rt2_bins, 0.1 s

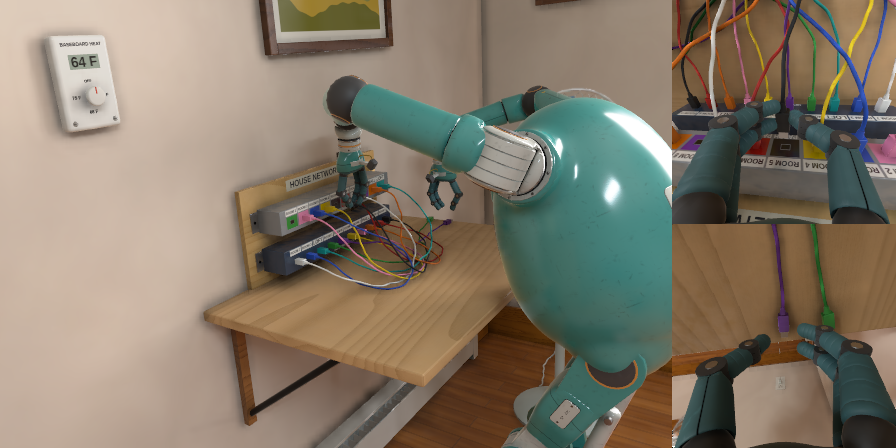R 543 -401 66, 2 -13 -99, 100 -3 2, 29, tips 0 -24 145, 12 22 146, -12 22 146. L 580 28 180, 11 -10 -99, 4 99 -10, 8, tips 0 13 145, 12 -12 146, -12 -14 146. Base. Camera -387 1195 553, 64 -72 -27, -76 -64 -9

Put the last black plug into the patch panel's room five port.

0 128 128 128 128 128 128 196 128 128 128 128 128 128 128 128 128 128 128 128 128 128 128 255 128 128 128 128 128 128 128 128 128 128 128 128
